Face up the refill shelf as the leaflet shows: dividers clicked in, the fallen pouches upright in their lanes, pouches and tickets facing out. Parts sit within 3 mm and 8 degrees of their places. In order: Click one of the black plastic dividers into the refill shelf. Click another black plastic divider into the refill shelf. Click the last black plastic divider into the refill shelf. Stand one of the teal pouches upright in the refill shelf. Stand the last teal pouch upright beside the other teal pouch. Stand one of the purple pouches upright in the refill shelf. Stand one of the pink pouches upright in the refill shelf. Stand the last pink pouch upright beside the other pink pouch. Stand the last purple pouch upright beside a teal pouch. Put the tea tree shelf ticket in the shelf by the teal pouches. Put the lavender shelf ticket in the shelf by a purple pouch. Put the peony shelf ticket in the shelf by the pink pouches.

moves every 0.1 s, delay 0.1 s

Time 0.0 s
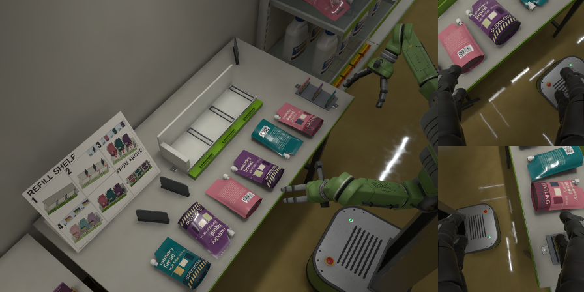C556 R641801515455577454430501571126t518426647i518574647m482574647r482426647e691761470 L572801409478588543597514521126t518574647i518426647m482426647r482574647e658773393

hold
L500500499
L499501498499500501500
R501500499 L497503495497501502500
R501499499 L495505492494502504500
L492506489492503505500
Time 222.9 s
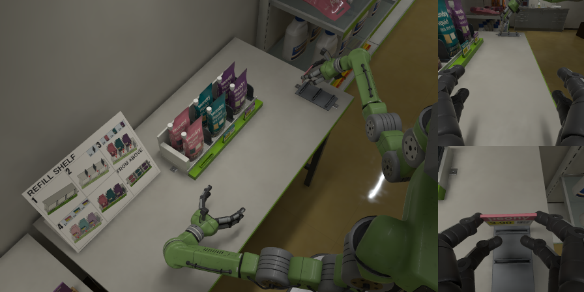C556 R600821560447575540561500579065t518457647i518538647m482522645r482478645e641780459 L505819409559521578579500439124t518570646i518430646m482430646r482570647e540785340

R466498466t500506499i500491498m500503500r500496500
R458498458t500510499i500486498m500496499r500504499
R453499453t500512499i500483497m500492498r500508498
R451499452
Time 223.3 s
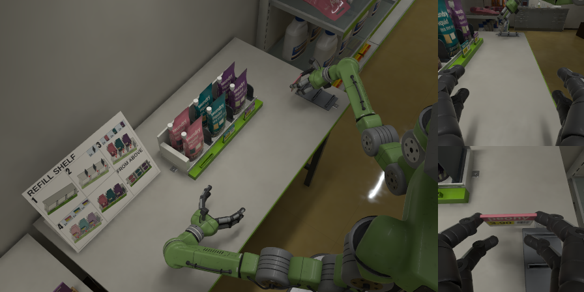C556 R585821546447575541561500579065t518457647i518538647m482525645r482474645e637784448 L505819408559521578579500439124t518570646i518430646m482430646r482570647e540785340

R452499453i500483497
R452499453t500510499i500484497m500501500r500499500
R452499453t500508499i500487498m500504501r500496501
R452499452t500507500i500489499m500506502r500494502
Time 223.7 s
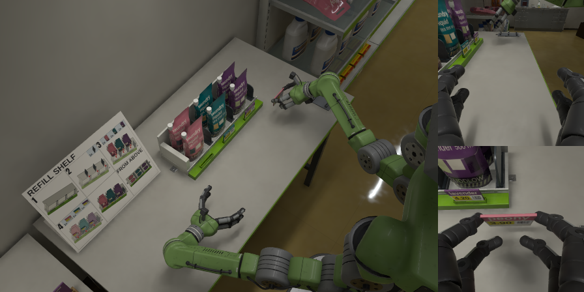C556 R564821526447575541561499579065t518457647i518538647m482520644r482479644e633788434 L505819408559521578579500439124t518570646i518430646m482430646r482570647e540785340

R452499452t500506500i500490499
R452499452t500508499i500488498m500501500r500499500
R452499452t500511499i500484498m500496499r500504499
R452499452t500512499i500483497m500494498r500506498
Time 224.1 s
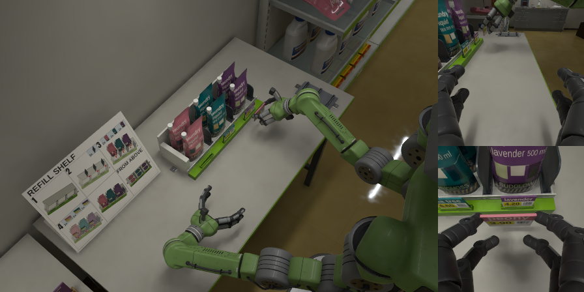C556 R545821508447575541561499579066t518457647i518538647m482525646r482474646e629788426 L505819408559521578579500439124t518570646i518430646m482430646r482570647e540785340

R452499453
R453499453499499500500t500510499i500484498m500499500r500501500
R453498453t500509499i500487498m500503501r500497501
R453499453t500507499i500489498m500505501r500495501
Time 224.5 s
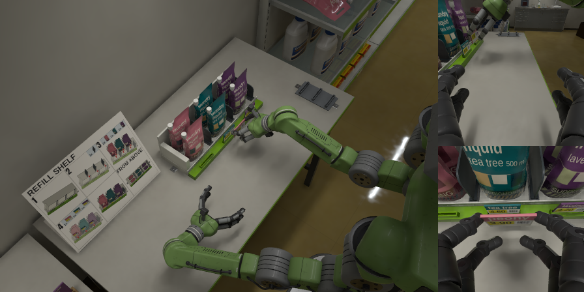C556 R525821489448575541561500579065t518457647i518538647m482520644r482480644e622787422 L505819408559521578579500439124t518570646i518430646m482430646r482570647e540785340

R452499452t500506500i500490499m500506501r500494501
R454499454i500491499
R459504462t500509499i500487498m500499500r500501500
R466511472t500512499i500484498m500494499r500506499
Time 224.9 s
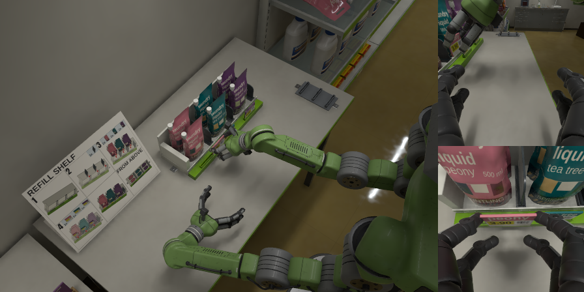C556 R502821467448575540561500580066t518456647i518538647m482526645r482474645e610784419 L505819408559521578580500439124t518570646i518430646m482430646r482570647e540785340

R478516486i500483498
R489517498i500483497m500495499
R497511503t500510499i500485498m500499500r500501500
R501503502t500508500i500488499m500504501r500496501
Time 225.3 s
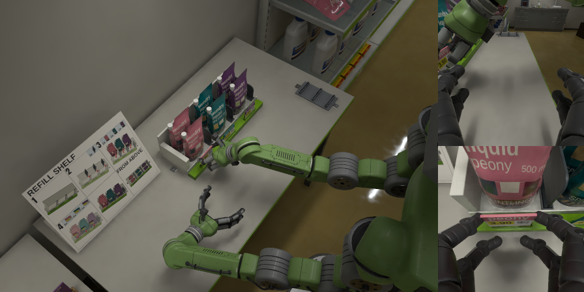C556 R493827461448575540561500580065t518457647i518538647m482520644r482479644e601783418 L505819408559521578580500439124t518570646i518430646m482430646r482570647e540785340

Rt500506500i500490499m500507501r500494501
Rt500505500i500492499m500507501r500493501
Ri500491499
Rt500509500i500486498m500498500r500502500
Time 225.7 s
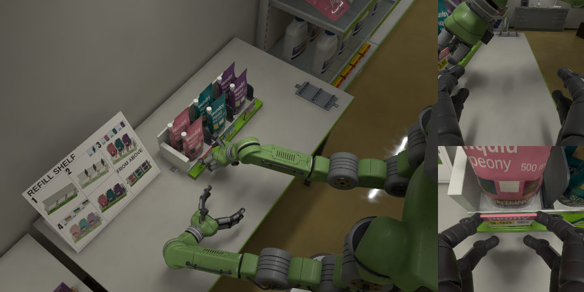C556 R493828462447575540560500580066t518457647i518538647m482526645r482474645e601783418 L505819408559521578579500439124t518570646i518430646m482430646r482570647e540785340

R502500502t500512499i500483497m500493499r500507499
Ri500482497
hold
Rt500510499i500484498m500499500r500501500
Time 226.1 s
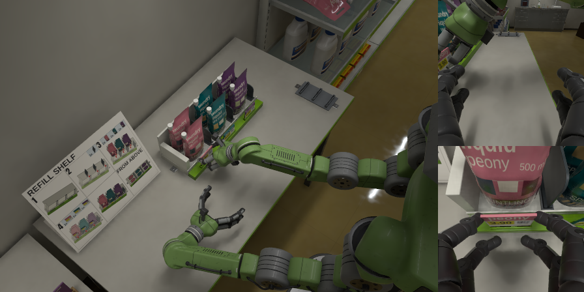C556 R493828462447575540560500580065t518457647i518538647m482521645r482479645e601783418 L505819408559521578579500439124t518570646i518430646m482430646r482570647e540785340

Rt500508499i500487498m500503500r500497500
Rt500506500i500490499m500506501r500494501
R501502501t500504499i500492499m500508501r500492501
R501506502t500506500i500491499m500505501r500495501
R501509502500501500500t500510499i500486498m500497499r500503499
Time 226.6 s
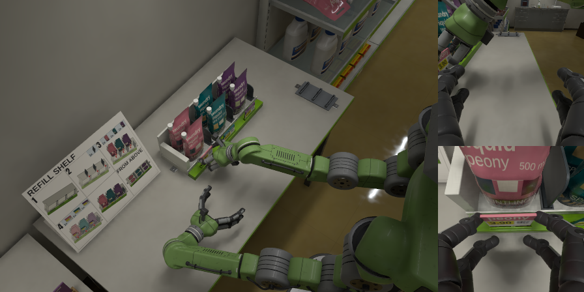C556 R493829462447575540560500580066t518456647i518538647m482526645r482473645e601783418 L505819408559521578579500439124t518570646i518430646m482430646r482570647e540785340

R501508501t500512499i500483497m500493498r500507498
R501508500t500512499m500492498r500508498
R501507500
R501505500t500511499m500499500r500501500
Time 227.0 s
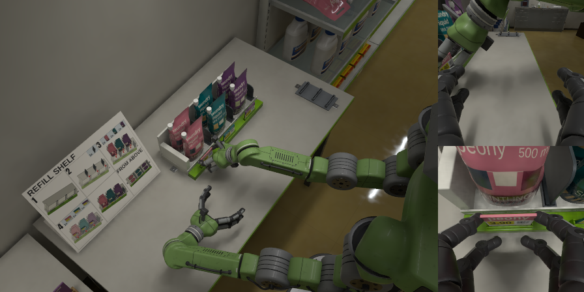C556 R493833463448575540561500579065t518457647i518538647m482520644r482479644e601784418 L505819408559521578579500439124t518570646i518430646m482430646r482570647e540785340

Rt500509499i500486498m500502501r500497501
R502500500t500508499i500488498m500505501r500495501
R502500500t500506500i500490499m500506502r500494502
Ri500491499m500505501r500495501
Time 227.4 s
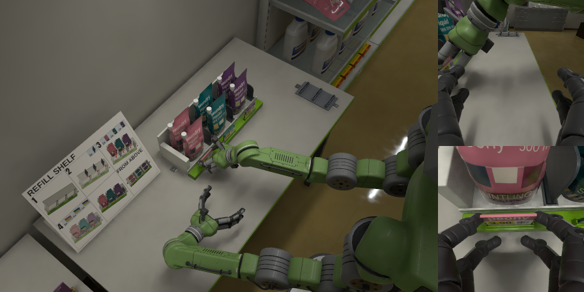C556 R493834463448575540561500579065t518457646i518538647m482522645r482477644e601785418 L505819408559521578579500439124t518570646i518430646m482430646r482570647e540785340

Rt500503500i500495499m500501500r500499500
R501499500t500501500i500499500m500497499r500503499
Rt500499500i500501500m500497499r500503499
Rt500498500i500501500m500499500r500501500
Rt500498500i500502500m500502500r500498500
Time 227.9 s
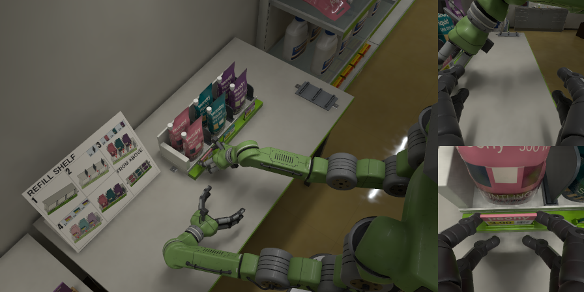C556 R493834463448575540561500579068t518455647i518540647m482523645r482476645e601785418 L505819408559521578579500439124t518570646i518430646m482430646r482570647e540785340

Rt500497500i500503500m500503500r500497500
Rt500493500i500508500m500514501r500486501
Rt500488500i500512500m500525502r500475502
Rt500492500i500509500m500524502r500477502
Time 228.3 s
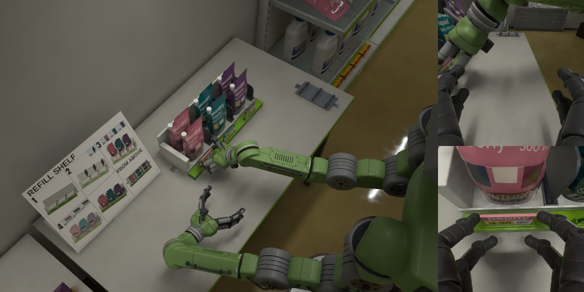C556 R493834463448575540561500579079t518450647i518545647m482531645r482469645e601785418 L505819408559521578579500439124t518570646i518430646m482430646r482570647e540785340

Rt500497500r500484501
Rt500502500m500507500
Rt500504500
hold
hold
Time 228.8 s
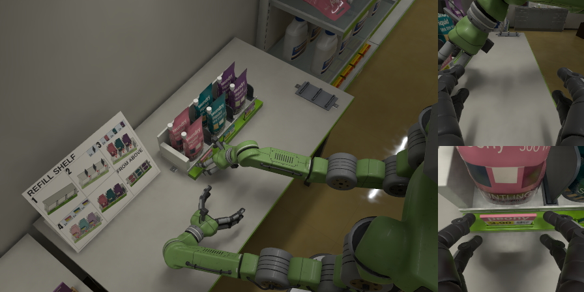C556 R493834463448575540561500579089t518447647i518551647m482551647r482448647e601785418 L505819408559521578579500439124t518570646i518430646m482430646r482570647e540785340

R504495498t500501500
R509489494m500501500
R514483491t500495500i500506500m500507500r500494500
R516481489t500489500i500512500m500512500r500488500
R519479486t500484500i500516500m500516500r500484500
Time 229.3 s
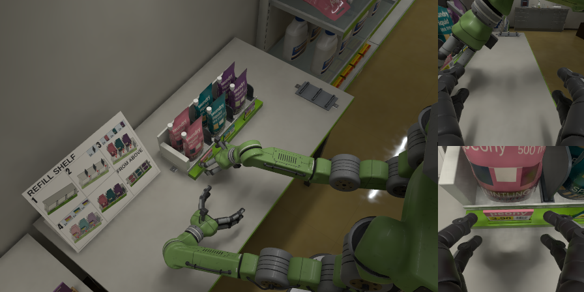C556 R495831461448575540561500579088t518448647i518552647m482552647r482448647e604785417 L505819408559521578579500439124t518570646i518430646m482430646r482570647e540785340

R524477483t500484500i500517499m500517499r500483499
R527474481t500490500
R529473479t500495500
R529473479i500502500
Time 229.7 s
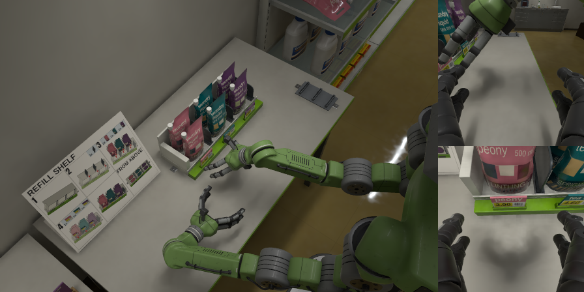C556 R505821454447575540561500579126t518428647i518572646m482573646r482428647e613785413 L505819408559521578579500439124t518570646i518430646m482430646r482570647e540785340

R528475480
R523478483
R518483487
R512490492
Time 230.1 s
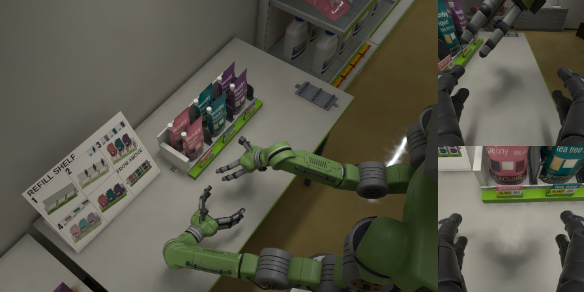C556 R516810445447575540561500579126t518426647i518574646m482574646r482426646e623784410 L505819408559521578579500439124t518570646i518430646m482430646r482570647e540785340

R506496496
hold
hold
R501499500
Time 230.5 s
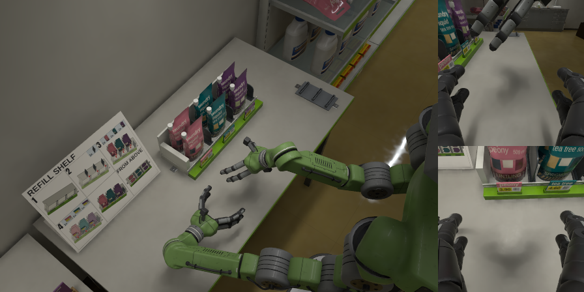C556 R519808443448575540561500579126t518426647i518574646m482574646r482426646e625784409 L505819408559521578579500439124t518570646i518430646m482430646r482570647e540785340

hold
hold
hold
R501499500
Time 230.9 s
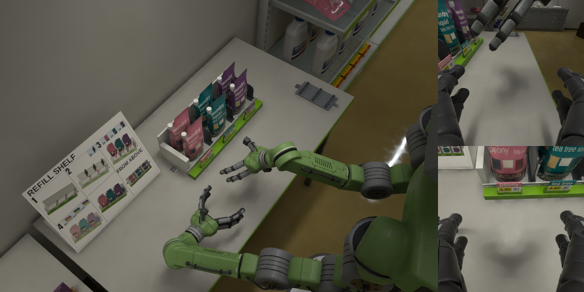C556 R518808443448575540561500579126t518426647i518574646m482574646r482426646e625783409 L505819408559521578579500439124t518570646i518430646m482430646r482570647e540785340

hold
hold
hold
hold
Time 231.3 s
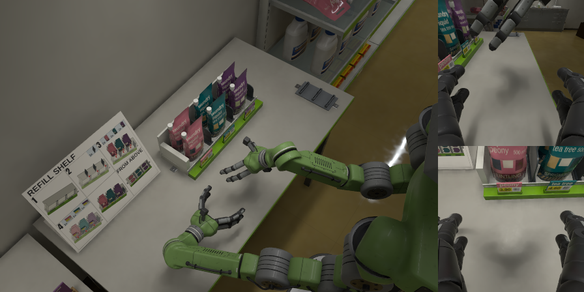C556 R518808443448575540561500579126t518426647i518574646m482574646r482426646e625783409 L505819408559521578579500439124t518570646i518430646m482430646r482570647e540785340

done
